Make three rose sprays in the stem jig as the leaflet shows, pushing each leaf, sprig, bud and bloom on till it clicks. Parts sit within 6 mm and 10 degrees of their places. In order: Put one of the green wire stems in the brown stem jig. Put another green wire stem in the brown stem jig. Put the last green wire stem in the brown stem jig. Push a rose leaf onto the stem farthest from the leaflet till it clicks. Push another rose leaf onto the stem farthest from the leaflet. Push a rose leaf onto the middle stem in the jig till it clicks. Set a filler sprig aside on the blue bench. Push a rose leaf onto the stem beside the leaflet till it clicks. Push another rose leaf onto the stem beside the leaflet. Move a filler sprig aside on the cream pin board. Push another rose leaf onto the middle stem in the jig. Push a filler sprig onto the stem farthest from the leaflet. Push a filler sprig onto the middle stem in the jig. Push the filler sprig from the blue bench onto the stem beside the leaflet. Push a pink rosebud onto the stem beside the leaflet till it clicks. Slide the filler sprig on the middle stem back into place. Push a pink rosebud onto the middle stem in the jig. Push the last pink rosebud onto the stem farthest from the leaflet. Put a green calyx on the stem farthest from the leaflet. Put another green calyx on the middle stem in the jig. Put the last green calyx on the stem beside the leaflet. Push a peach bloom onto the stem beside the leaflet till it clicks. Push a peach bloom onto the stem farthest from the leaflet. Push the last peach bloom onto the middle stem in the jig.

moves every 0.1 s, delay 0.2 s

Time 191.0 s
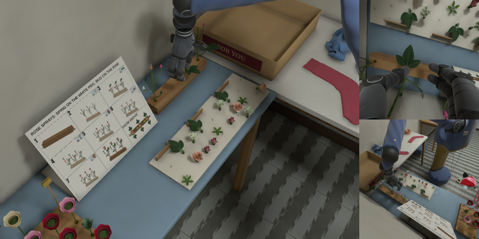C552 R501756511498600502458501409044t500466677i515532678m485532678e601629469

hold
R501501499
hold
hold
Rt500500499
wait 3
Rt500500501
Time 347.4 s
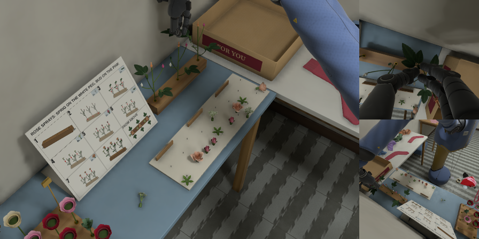C552 R498743550503600508538491592000t500490676i515511678m485507677e565622446

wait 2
R499499495
R496500490
R492501484499500500500
R489502478498500501500
R488503475498500501500
R489503474498500501500
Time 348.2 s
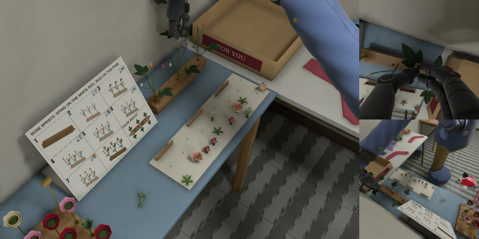C552 R494744544503600507538493592000t500490676i515511678m485507677e564620444

R491504474
R494504476
R498504478
R502504481
R505505488
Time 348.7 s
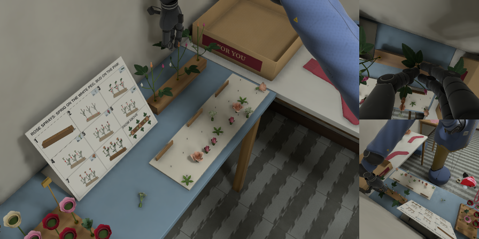C552 R490747533502600505538494592000t500490676i515511678m485507677e563616439

R506505493
R504504496
R502504498
R501503499
R502503499e499513510
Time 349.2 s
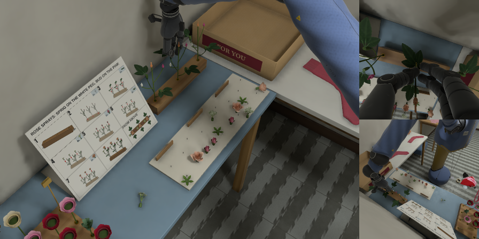C552 R492750528502600505538495592000t500490676i515511678m485507677e563614438

R502501499e499512509
R502500499500501500500
R501499499
hold
hold
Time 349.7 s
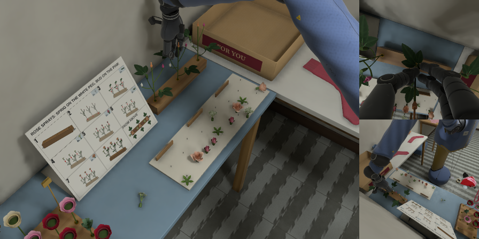C552 R492752528502600505539495592000t500490676i515511678m485507677e563615440

hold
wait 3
R502498499
hold
hold
hold
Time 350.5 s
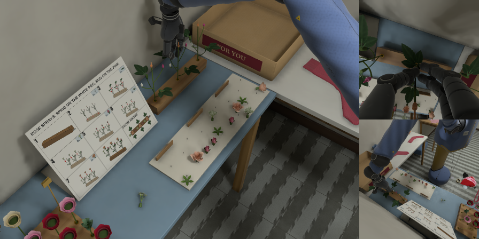C552 R492752528502600505539495592000t500490676i515510678m485507677e563615440

Rt500501500i500498499
Rt500499500i500499500
Rt500498500i500502500m500502500
Rt500497500i500503500m500503500
Rt500496500i500505500m500505500
Rt500492500i500508500m500509501
Rt500485500i500515500m500517501
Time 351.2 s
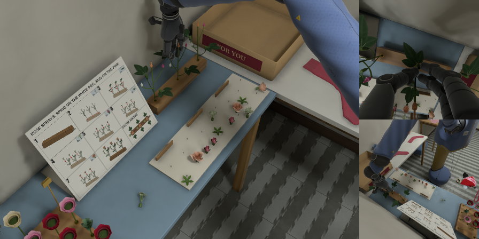C552 R492752528502600505539495592002t500487676i515513678m485510677e563615440

Rt500481500i500517500m500520501
hold
hold
Rm500504500
hold
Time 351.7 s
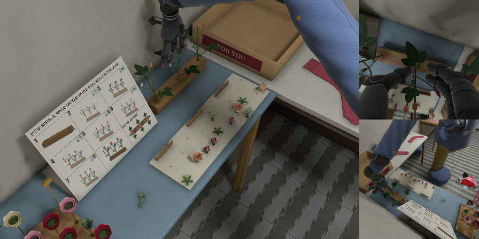C552 R492752528502600505539495592041t500467676i515531678m485530678e563615440

R501497500
R500497502
R498497504
R496497506
R495496507
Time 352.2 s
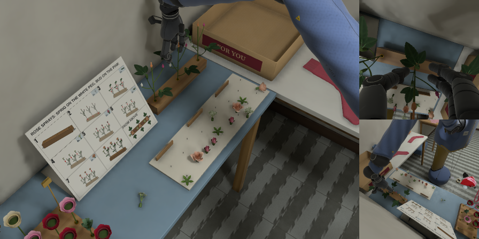C552 R491752530502600505539495592044t500466676i515532678m485532678e563616440

R496496506
R497497505
R498497504
R499498503
R499499502
